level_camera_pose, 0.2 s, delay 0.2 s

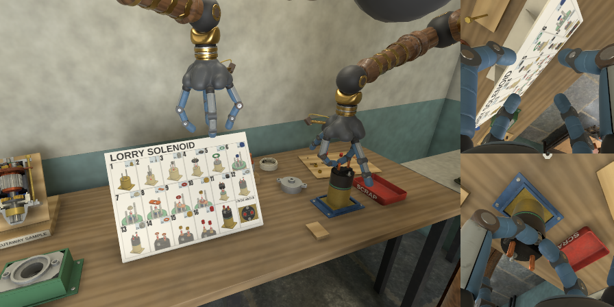R 348 428 781, 0 100 0, 94 0 33, 7, tips 0 -12 161, 137 0 164, 2 14 162, -136 0 166. L -63 250 713, 0 100 0, 99 0 16, 83, tips 0 51 179, 52 0 179, 0 -51 178, -52 0 179. Base. Camera 569, -1 43 90, 100 3 0
R587607445500600500594500533007t500500500i500500500m500500500r500500500 L484562428500600500599500516083t500500500i500500500m500500500r500500500 B500500500

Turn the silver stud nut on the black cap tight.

R587607445505600499598495482004t500499500m500500499 Li499500500
